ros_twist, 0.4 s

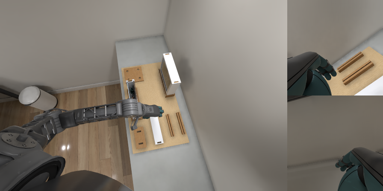R 303 -250 1199, 93 -5 36, -36 0 93, 96, tips 15 -12 123, 21 106 124, 4 106 125, -13 107 122. L 363 54 207, 3 -1 -100, -62 78 -3, 76, tips 15 -1 124, 21 -92 126, 4 -92 125, -12 -93 122. Base. Head 29 68. Camera 209 27 914, 32 18 -93, 48 -88 0

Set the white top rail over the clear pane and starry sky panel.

right_twist: {linear: {x: 0.000, y: 0.000, z: 0.000}, angular: {x: 0.00, y: 0.00, z: 0.00}}
right_gripper: {position: 0.096}
right_thumb: {thumb_x: 0.000, thumb_y: 0.000, thumb_z: 0.000}
right_index: {index_x: 0.000, index_y: 0.000, index_z: 0.000}
right_middle: {middle_x: 0.000, middle_y: 0.000, middle_z: 0.000}
right_ring: {ring_x: 0.000, ring_y: 0.000, ring_z: 0.000}
left_twist: {linear: {x: -0.059, y: -0.124, z: -0.166}, angular: {x: 0.03, y: 0.07, z: 0.05}}
left_gripper: {position: 0.076}
left_thumb: {thumb_x: 0.000, thumb_y: 0.000, thumb_z: 0.000}
left_index: {index_x: 0.000, index_y: 0.000, index_z: 0.000}
left_middle: {middle_x: 0.000, middle_y: 0.000, middle_z: 0.000}
left_ring: {ring_x: 0.000, ring_y: 0.000, ring_z: 0.000}
cmd_vel: {linear: {x: 0.000, y: 0.000}, angular: {z: 0.000}}
head: {pan: 0.00, tilt: 0.00}
